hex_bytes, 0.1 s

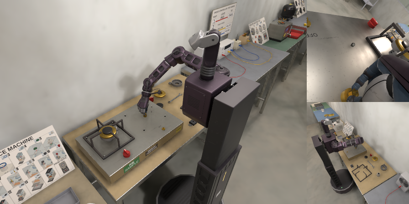R -55 919 1070, 0 100 1, -40 1 -92, 2, tips 12 28 104, 14 49 104, 6 37 58, -8 34 52, -17 33 47. Base. Camera 1030, 0 61 79, 100 0 0

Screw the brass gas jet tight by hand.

8008008007F27FCA33FFF80C8127F78008008008008017EE800800800800800800800800800
